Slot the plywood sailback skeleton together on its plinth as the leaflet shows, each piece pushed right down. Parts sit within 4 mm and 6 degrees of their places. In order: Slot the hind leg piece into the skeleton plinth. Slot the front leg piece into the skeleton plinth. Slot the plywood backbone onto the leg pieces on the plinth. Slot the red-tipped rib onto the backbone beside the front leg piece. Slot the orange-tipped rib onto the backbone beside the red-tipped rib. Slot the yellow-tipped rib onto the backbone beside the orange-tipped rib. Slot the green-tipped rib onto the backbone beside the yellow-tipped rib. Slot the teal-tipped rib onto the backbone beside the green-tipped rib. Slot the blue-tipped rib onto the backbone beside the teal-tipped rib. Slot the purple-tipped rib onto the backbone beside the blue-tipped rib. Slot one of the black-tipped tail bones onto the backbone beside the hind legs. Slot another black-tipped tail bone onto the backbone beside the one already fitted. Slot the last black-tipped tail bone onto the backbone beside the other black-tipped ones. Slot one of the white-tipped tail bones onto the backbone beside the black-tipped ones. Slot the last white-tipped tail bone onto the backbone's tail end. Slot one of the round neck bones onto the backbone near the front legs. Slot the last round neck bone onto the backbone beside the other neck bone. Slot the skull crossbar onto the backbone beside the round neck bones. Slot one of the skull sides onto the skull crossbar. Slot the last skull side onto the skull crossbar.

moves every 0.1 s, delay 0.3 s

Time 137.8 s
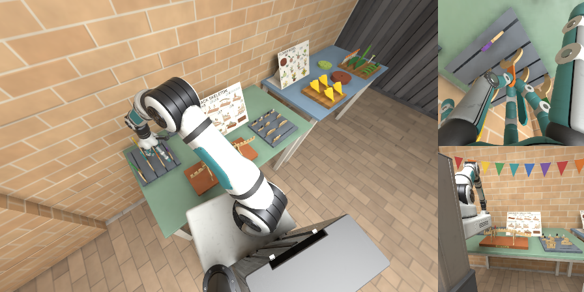C556 R411689369500600499421499439004t500492646i605466636m507509647r494509647l392465633e476563321

R501490500i499500501l506502504
R501494499l506502504
Rl507502504
Rl507502504
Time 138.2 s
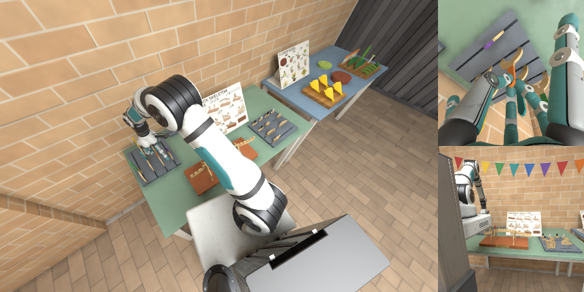C556 R411685369500600499421499439004t500492646i599468640m507509646r494509647l398467638e477561320

Rl507502504
R502498500
R505495498l504501502
R509491495
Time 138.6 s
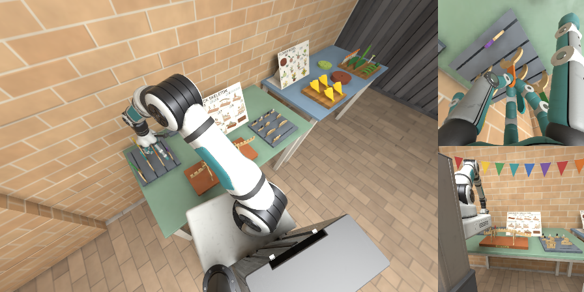C556 R411684369500600499421499439004t500492646i600467640m507509646r494509647l406470643e477561320

R521480488
R534468482500501500500
R547458478
R556454477500501500500
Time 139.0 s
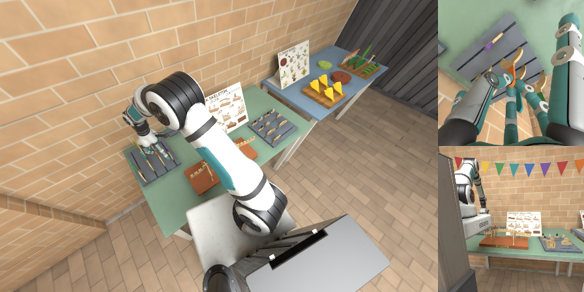C556 R416680366500600499421499439004t500492646i600467640m507509646r494509647l410471645e481556317

R561452479
R562453483
R562455489500501499500
R562459493
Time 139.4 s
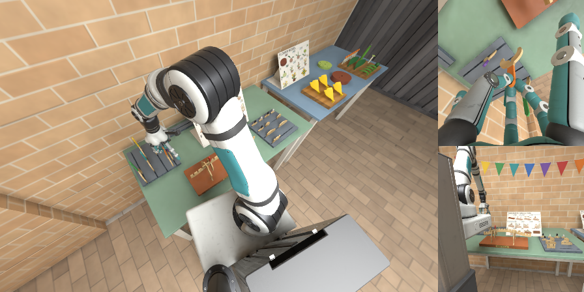C556 R438662357499600500420499440004t500492646i600467640m507509646r494509647l410471645e501538304

R563469497499501499500
R564481502
R563492507
R560501510500501499500
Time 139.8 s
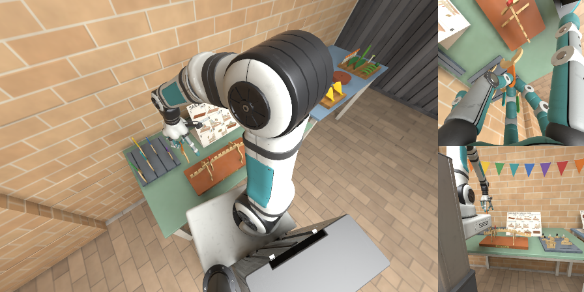C556 R460646354498600500419499441004t500492646i600467640m507509646r494509647l410471645e518531292

R550511511
R537521510
R522532507
R510538504
